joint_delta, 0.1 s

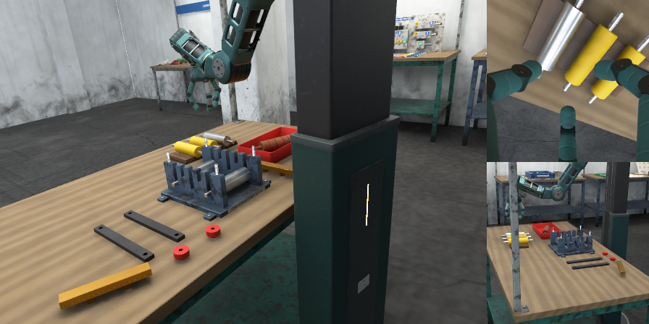R joints -1 27 88 -41 -104 -111, 528 -62 162, 0 0 -100, -15 99 0, 61, tips 0 -39 153, 34 19 152, -33 19 152. Torso joints 823. Base. Camera -544 595 411, 75 -56 -36, -62 -78 -9

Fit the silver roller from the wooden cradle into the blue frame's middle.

R503483452509550540501t500500500i500500500m500500500
